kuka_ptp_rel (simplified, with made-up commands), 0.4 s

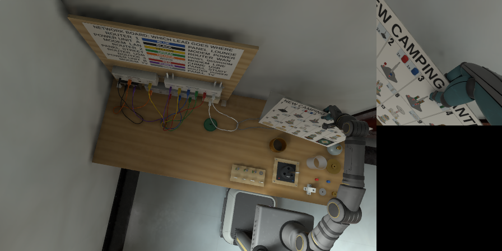R joints 4 38 13 45 -12 64 8, 646 26 355, -6 1 -100, 100 -4 -6, 0, tips 13 35 104, 17 45 105, 3 44 105. Torso joints 572. Base. Camera 290 613 1356, 19 2 -98, 19 -98 1

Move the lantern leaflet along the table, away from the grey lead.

PTP_REL {A1 -2.98, A2 -9.97, A3 1.46, A4 10.63, A5 -1.19, A6 1.66, A7 5.54}
GRIP(0.4)
SET_thumb({thumb_x -1.3, thumb_y -0.7, thumb_z 1.6})
